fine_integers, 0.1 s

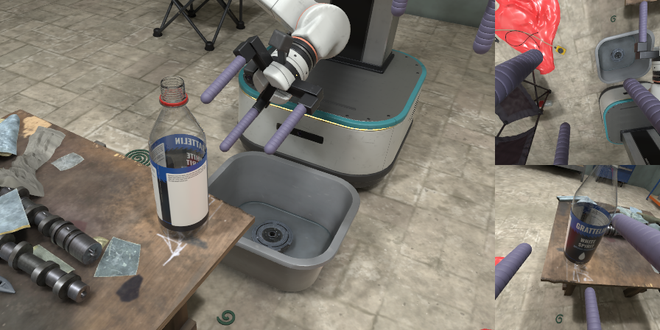R 744 74 505, 93 -15 -34, 21 -54 81, 116. L 674 322 704, 0 0 -100, 0 -100 0, 116. Camera 1233 349 890, -69 -36 -63, -48 88 3
74401,7440,50536,19409,9211,12426,11600,67369,32164,70374,31402,-7,-37,11600

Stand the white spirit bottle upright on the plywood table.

73530,7563,50813,19394,9154,12381,11600,67378,32171,70370,31416,-6,-14,11600
